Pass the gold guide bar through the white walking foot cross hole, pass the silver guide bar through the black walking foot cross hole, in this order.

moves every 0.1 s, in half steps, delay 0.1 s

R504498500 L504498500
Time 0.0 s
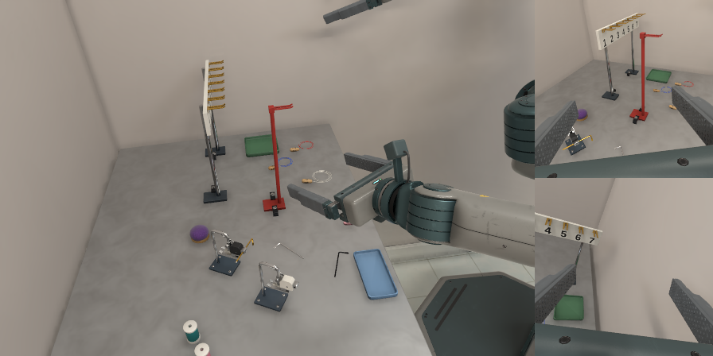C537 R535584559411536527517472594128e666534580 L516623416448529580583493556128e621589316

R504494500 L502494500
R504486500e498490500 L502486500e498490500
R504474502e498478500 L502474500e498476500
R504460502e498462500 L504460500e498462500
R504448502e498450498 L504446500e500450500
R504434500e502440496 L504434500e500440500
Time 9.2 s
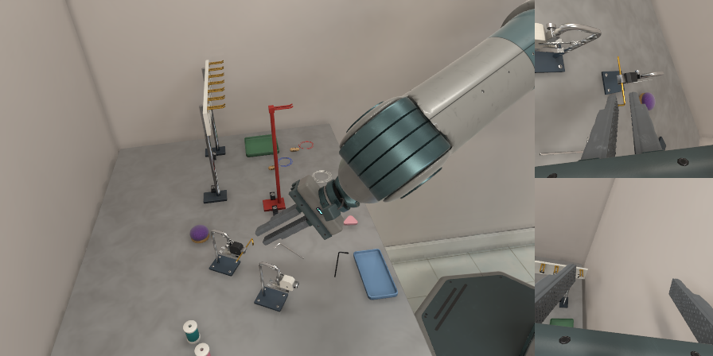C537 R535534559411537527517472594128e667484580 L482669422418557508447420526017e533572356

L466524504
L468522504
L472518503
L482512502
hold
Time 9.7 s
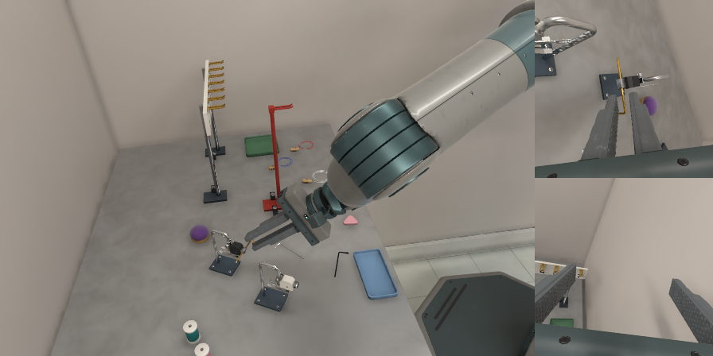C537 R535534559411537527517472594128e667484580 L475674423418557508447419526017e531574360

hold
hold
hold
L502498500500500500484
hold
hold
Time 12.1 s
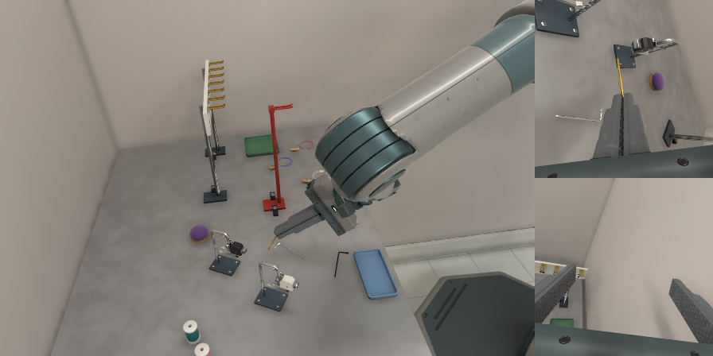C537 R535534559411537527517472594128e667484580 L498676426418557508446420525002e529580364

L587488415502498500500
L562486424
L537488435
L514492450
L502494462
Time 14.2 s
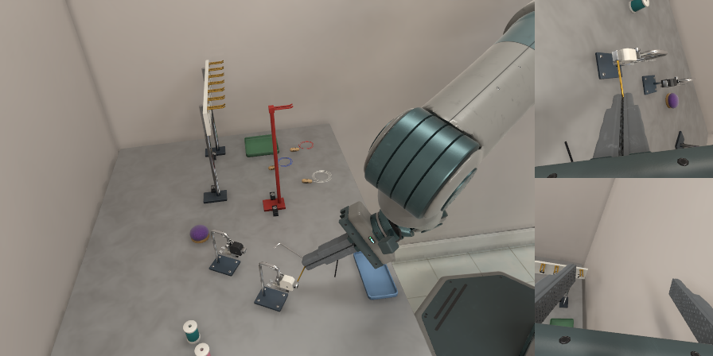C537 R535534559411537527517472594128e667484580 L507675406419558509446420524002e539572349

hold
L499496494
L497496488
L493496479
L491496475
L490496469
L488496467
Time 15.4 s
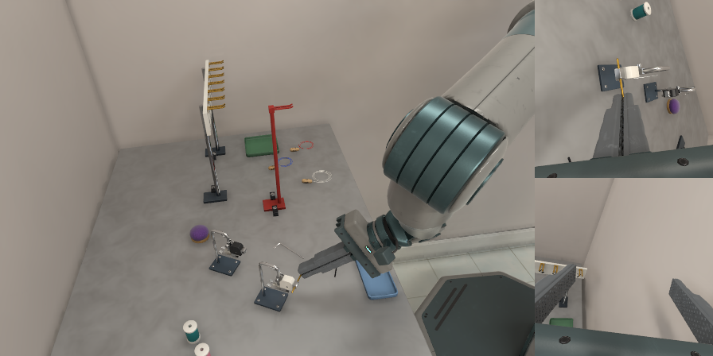C537 R535534561411537527518472595128e667484580 L504675400420559511445420524002e543567344

R499496490
hold
L491496471
R504498500 L502496496
L504496504
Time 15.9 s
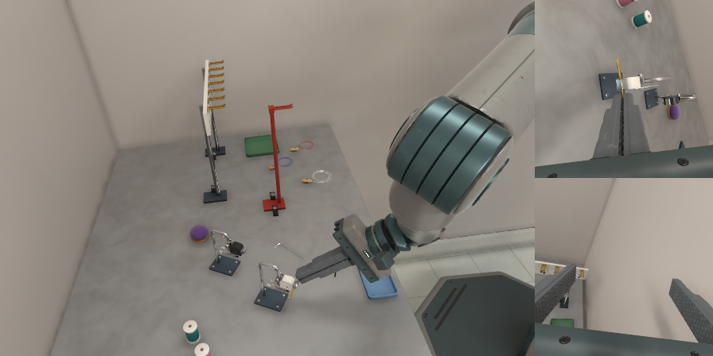C537 R534534558411537527517472594128e666484579 L503674397419558509446420524002e544567343

R507500505 L507496511
R506498501 L510496517
L512496519
L510496515
R506498503 L507496511
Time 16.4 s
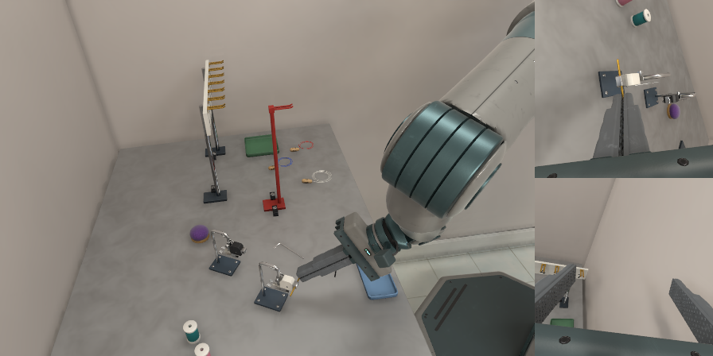C537 R535534559411537527517472594128e667484580 L504674399419557508446420524002e542568345

R504498502 L505496505
hold
hold
R504498500 L500498498
L499498494
L497498492
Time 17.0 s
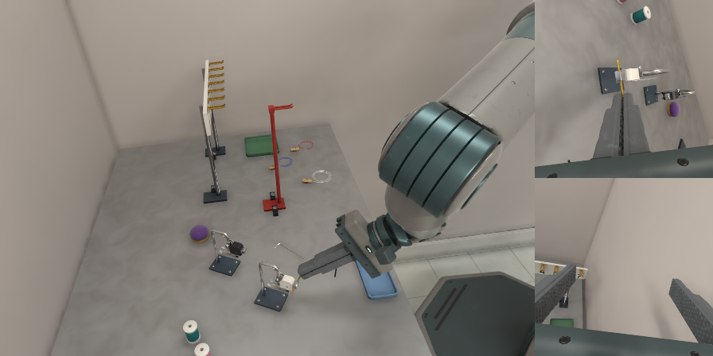C537 R535534559411537527517472594128e667484580 L504674400419558508446420524002e542568345

L497498488
L494498487
L492498483
R504498498 L491498479
L489498477
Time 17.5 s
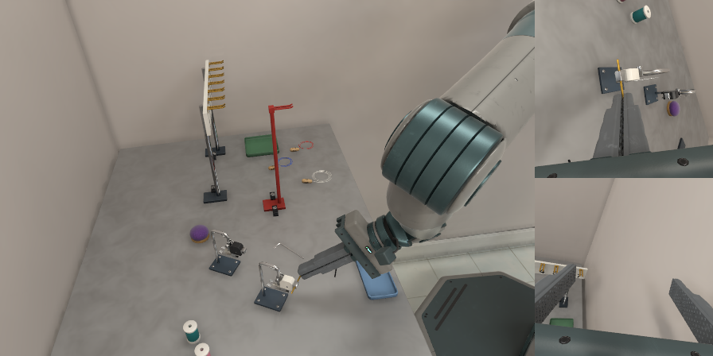C537 R535534560411537527517472595128e667484580 L504674400419558510445420524002e543567344

hold
R502498498
hold
hold
R505498505 L504496502
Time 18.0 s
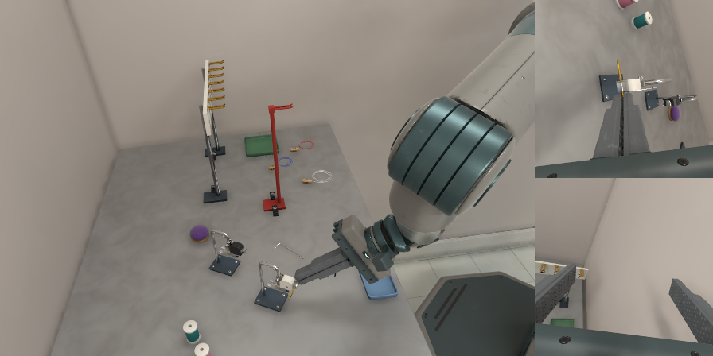C537 R534534558411537527517472594128e666484580 L502675396419557509446419524002e544567343

R507498505
L502496502500500500514
L502496502
hold
R504498500
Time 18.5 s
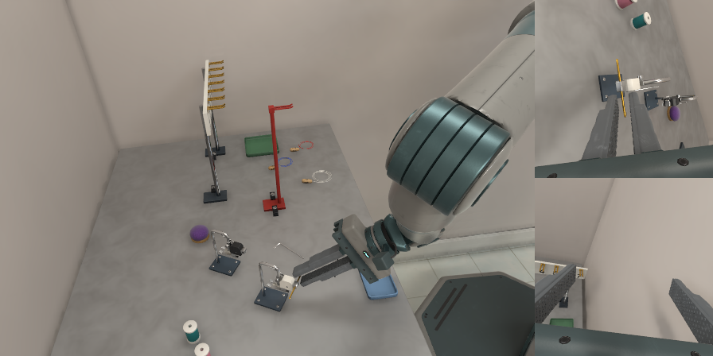C537 R535534559411537527517472594128e667484580 L502674397419557509446420524016e544567343

hold
R504498502
hold
hold
L520486498
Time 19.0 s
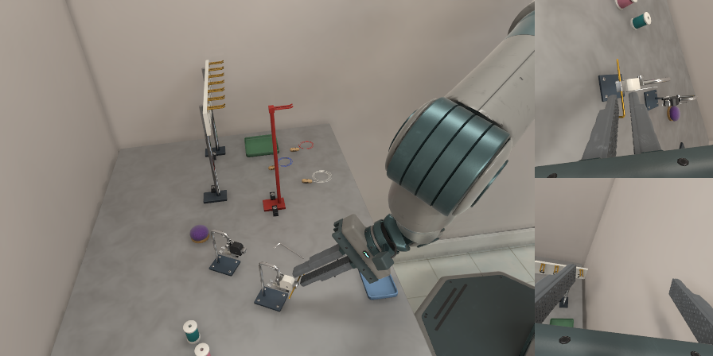C537 R535534559411537527517472594128e667484580 L502674397419557508446420524016e544567343

L536472496
L548456494502494498500
L544444495504486496500
L524440497507474491500
L500444502511466487500
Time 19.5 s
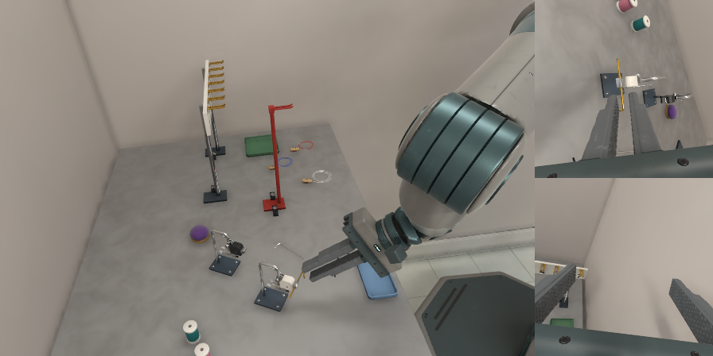C537 R535534559411537527517472594128e667484580 L509667396420559504443421520016e547562340

L481454512512460482500
L471466524514460480500
L466482540513460476500
L464496553513462472500
L463512565510464469500
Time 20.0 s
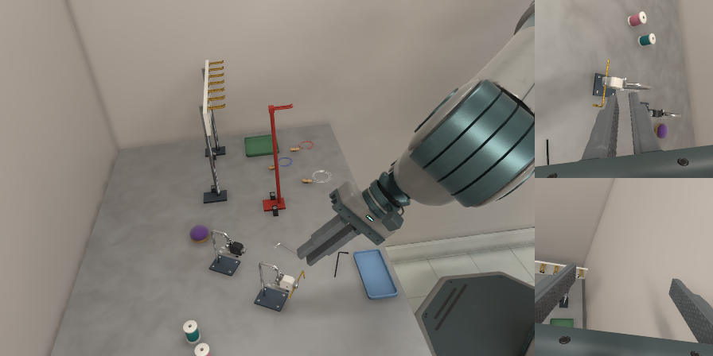C537 R535534559411537527517472594128e667484580 L503661401430570490430429496016e546562341

L462522571510466467500
L467532576508468465500
L471536576508468463500
L477538575506470463500
L480536571506468463500
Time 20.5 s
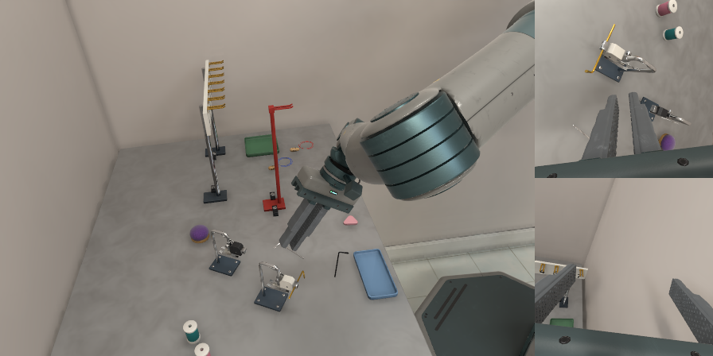C537 R535534559411537527517472594128e667484580 L496668415452586480418448475016e534568354

L484534568506468463500
L489530564506466463500
L493526559506466465500
L496522555506466465500
L500518550508466467500
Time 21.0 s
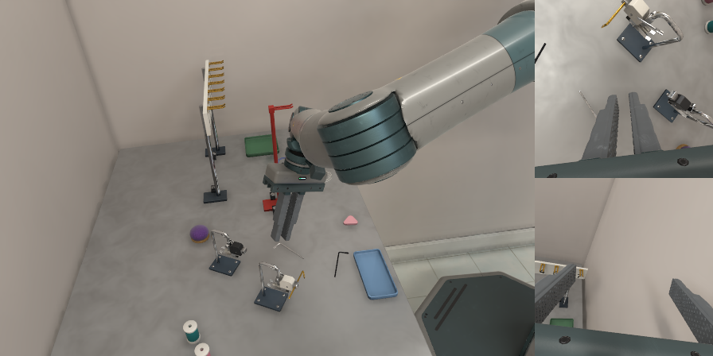C537 R535534559411537527517472594128e667484580 L493674426477594476416468457016e525574368

L502514548508466467500
L505508544510466469500
L509504539510466469500
L510504533511468471500
L511510527511472475500
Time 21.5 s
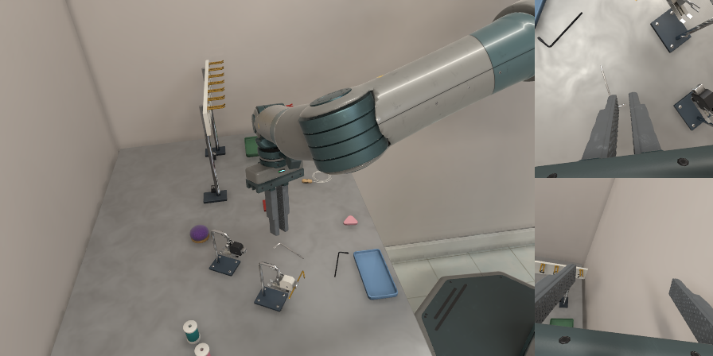C537 R535534559411537527517472594128e667484580 L494677435507598480425492434016e521576377

L510524517508482483500
L509536507505490491500
L508532501
hold
hold
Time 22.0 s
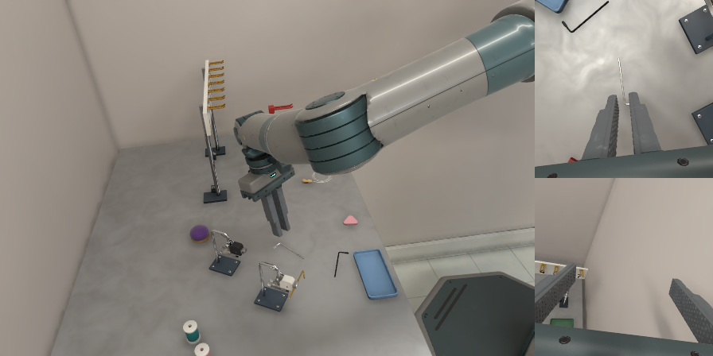C537 R535534559411537527517472594128e667484580 L495682437516597485430500428016e520579380

hold
hold
L506518497
L507536495500504500500e496510515
L511548495
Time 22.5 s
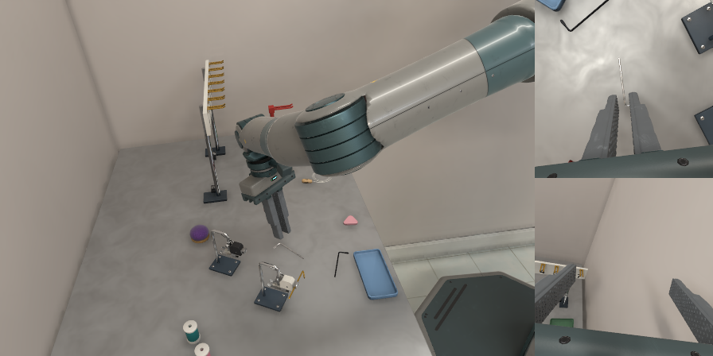C537 R535534559411537527517472594128e667484580 L495685437516597485430500429016e520580380

L509546495
L508536497
L506526499
L504514500
hold
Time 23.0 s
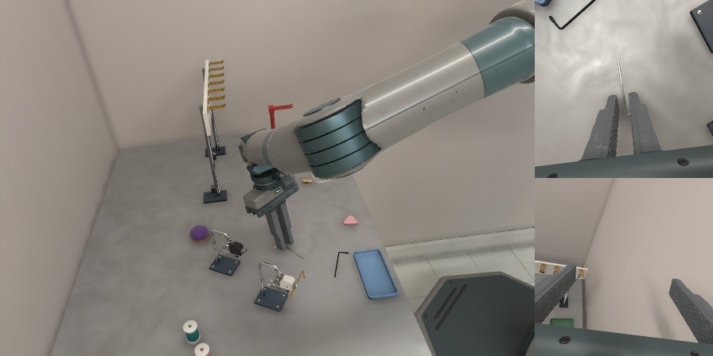C537 R535534559411537527517472594128e667484580 L496692437516597484429500430016e520583382

hold
L502500500
hold
hold
L502500500500500500485
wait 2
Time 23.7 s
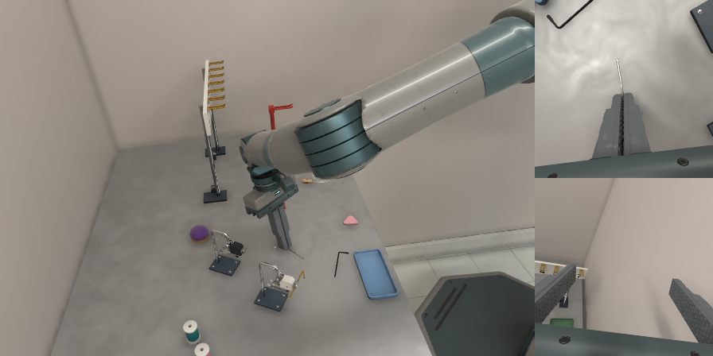C537 R535534559411537527517472594128e667484580 L496692436516598484429500430002e520583382

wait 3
L504478500
L504458500500502500500
L500440500498506504500
L498438498497512510500
L494452499496520519500
L489468495495528525500
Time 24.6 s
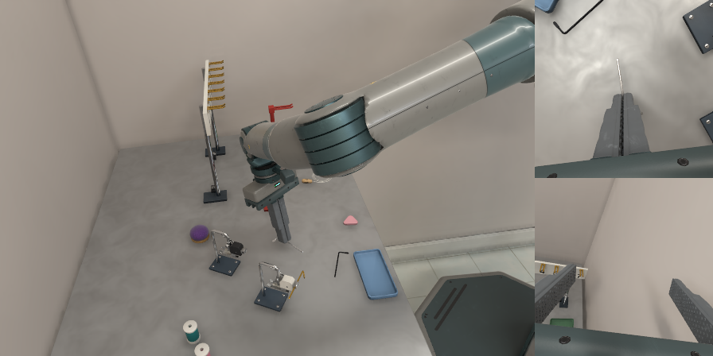C537 R535534559411537527517472594128e667484580 L496684436512598483426498432002e521579379

L488482497495534529500
L486488498494538531500
L486488498494538531500
L486488498494538531500
L484488500496538533500
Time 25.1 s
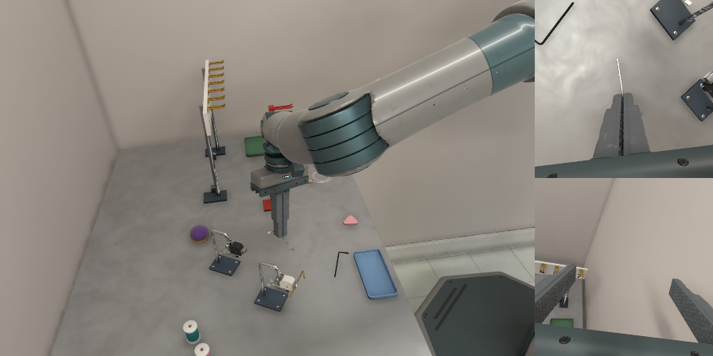C537 R535534559411537527517472594128e667484580 L493681436489597479415480452002e522577376

L486488502496538533500
L486488504496540533500
L486486504494540533500
L484486504494538533500
L486486504494538533500
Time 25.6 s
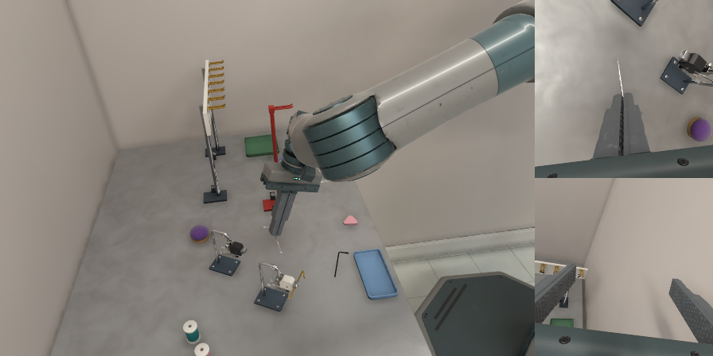C537 R535534559411537527517472594128e667484580 L489679436462591483412459476002e523578373

L487486506496538531500e507502489
L487486508496538531500e507502489
L487486508496538533500e507502489
L489486509494538533500
L489486509494538533500
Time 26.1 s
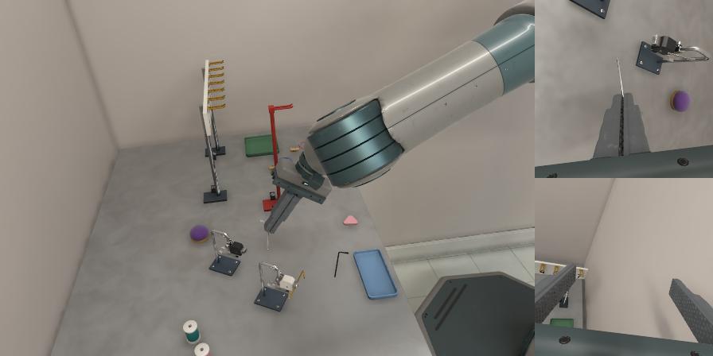C537 R535534559411537527517472594128e667484580 L486677437438579493421438502002e525578370

L491484509494538531500
L491484509496538531500
L493486509495536529500
L492488499497528523500
L491492489498520516500
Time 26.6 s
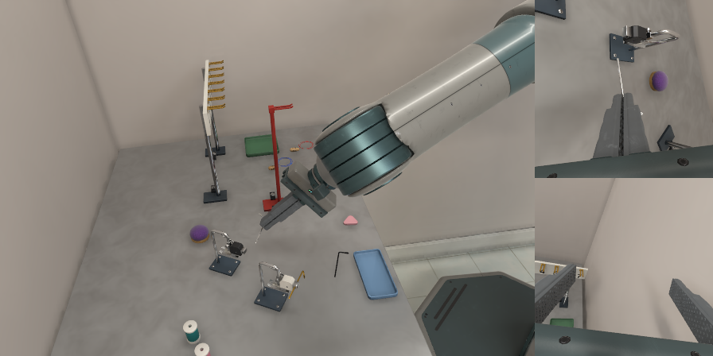C537 R535534559411537527517472594128e667484580 L484675439425566506437426521002e527579366

L489494479
L489496475
L492496481500502502500
L494496485
hold
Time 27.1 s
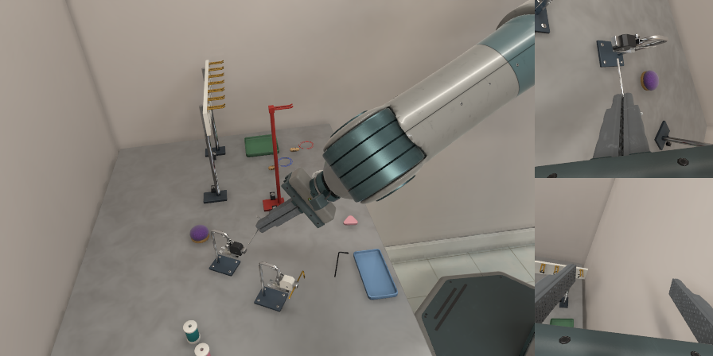C537 R535534559411537527517472594128e667484580 L481674435422562511442423526002e530578362

hold
hold
hold
L502498496
L499496490
L499496488
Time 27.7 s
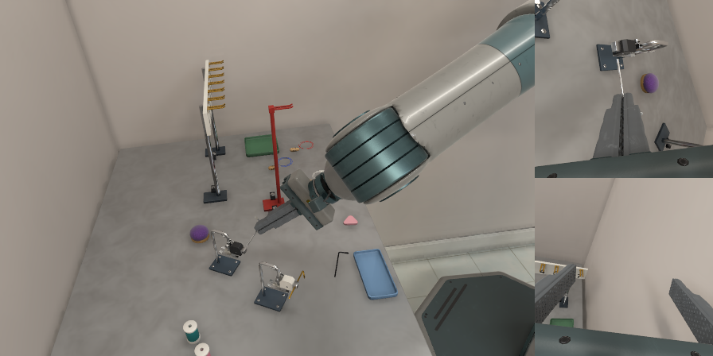C537 R535534559411537527517472594128e667484580 L481674434422562511442423526002e530577362

L496496486
L497498488
L497498488
hold
hold
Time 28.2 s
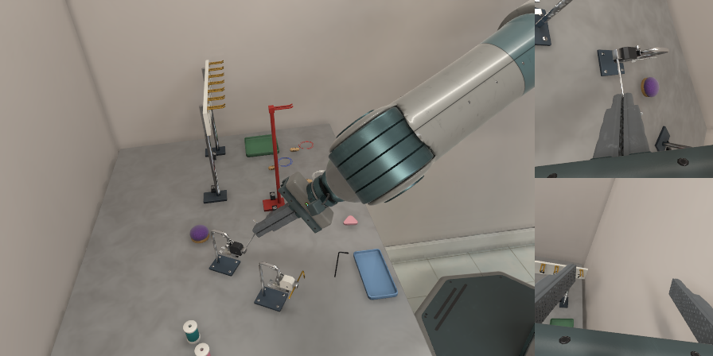C537 R535534559411537527517472594128e667484580 L480674431422562511442423526002e531577360

hold
hold
L502496496
L499496490
L496498486
L494498483
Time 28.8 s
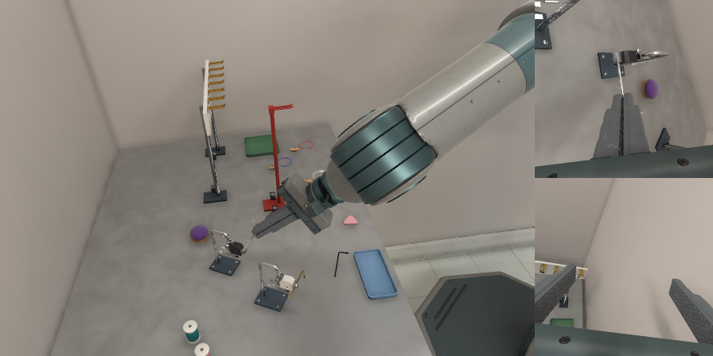C537 R535534559411537527517472594128e667484580 L479674430422562511442423526002e531576359

L494498483
L494496481
L494496481
L493496479
L494498481
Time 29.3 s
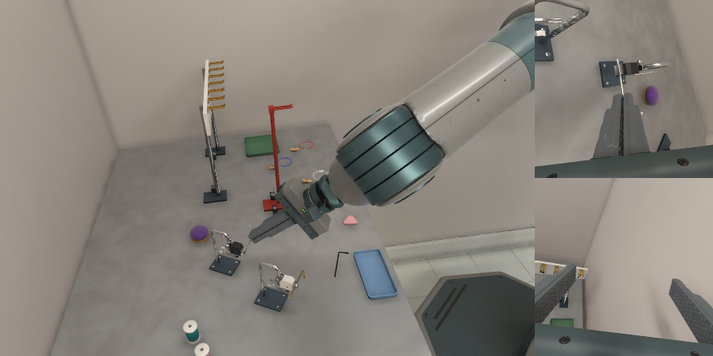C537 R535534559411537527517472594128e667484580 L477674426422562511442423526002e533574357

L493498479
L493498479
L494496481
L496496486
L499496492
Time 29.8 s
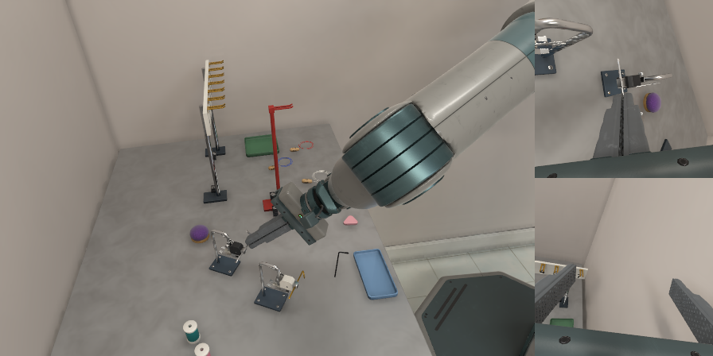C537 R535534559411537527517472594128e667484580 L476674422422562511442423526002e534573355

hold
hold
hold
L502498500500500500514
hold
hold
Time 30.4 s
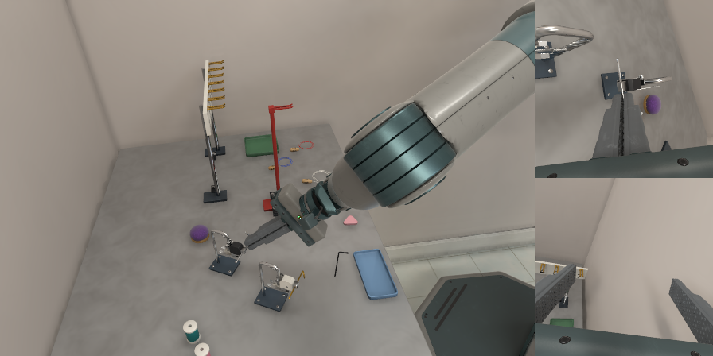C537 R535534559411537527517472594128e667484580 L475674422422562511442423526016e535573354

hold
hold
L504496502
hold
hold
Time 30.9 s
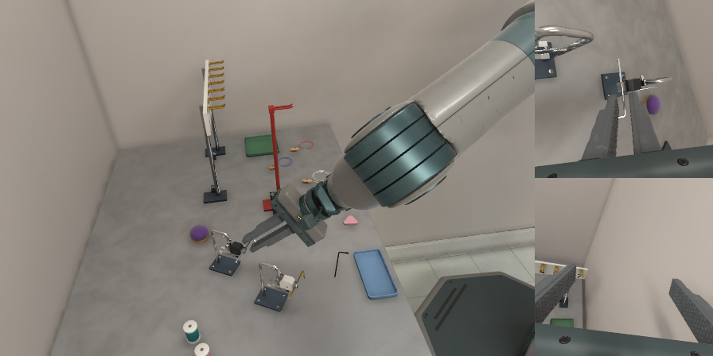C537 R535534559411537527517472594128e667484580 L475674422422562511442423526016e535573354

hold
hold
L516486498
L532474496
L551454492
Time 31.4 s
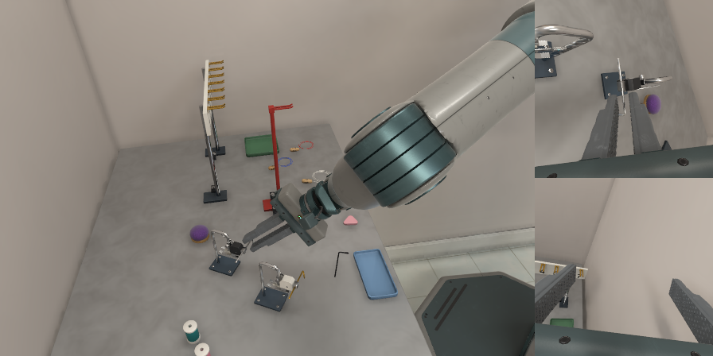C537 R535534559411537527517472594128e667484580 L476673422422562511442423526016e535572353

L565440490
L573428489
L572426492
L560434493
L546448495
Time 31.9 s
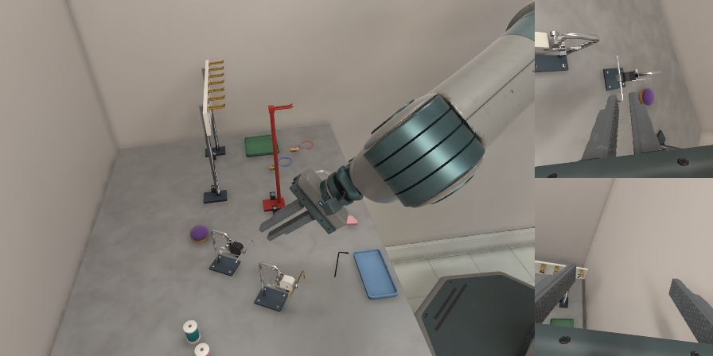C537 R535534559411537527517472594128e667484580 L490660420422562511442423526016e541566346

L528466497
hold
hold
hold
hold
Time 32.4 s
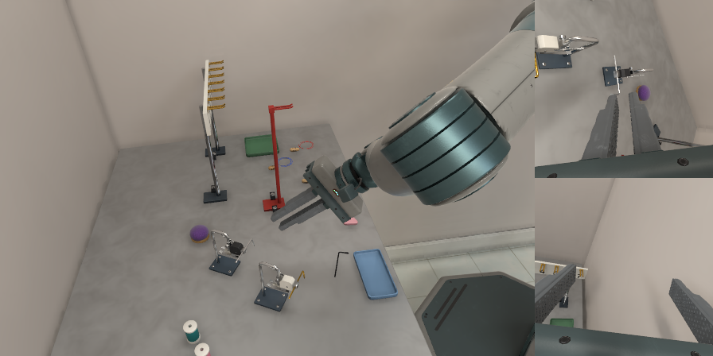C537 R535534559411537527517472594128e667484580 L493656420422562511442423526016e543564344

hold
hold
hold
hold
hold
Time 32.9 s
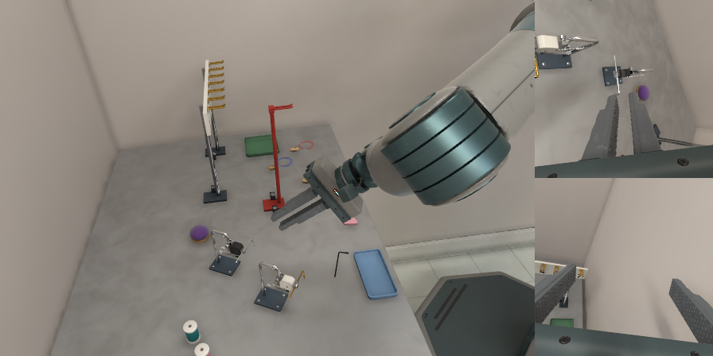C537 R535534559411537527517472594128e667484580 L493656420422562511442423526016e543564344

hold
hold
hold
hold
hold
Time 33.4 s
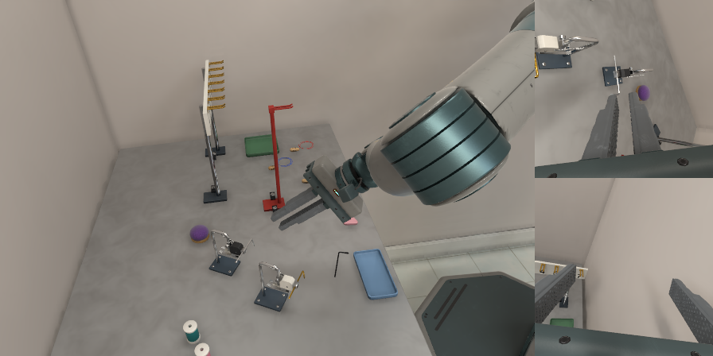C537 R535534559411537527517472594128e667484580 L493656420422562511442423526016e543564344

done
